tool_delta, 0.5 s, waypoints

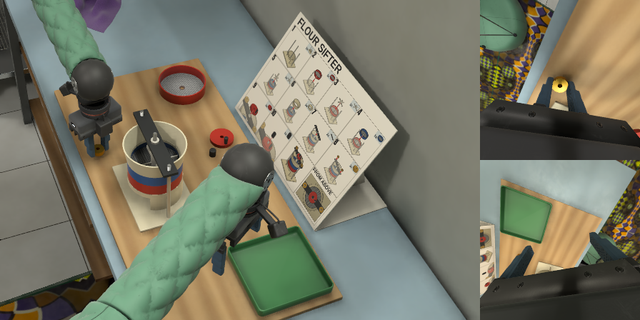R 81 1153 853, -1 100 0, -55 0 -84, 110. L -229 1331 1247, -1 100 0, 76 1 65, 27. Base. Camera 1369, 6 73 68, 100 -7 0

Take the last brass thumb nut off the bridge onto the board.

R500501500 L500500506499500500473 B500500500
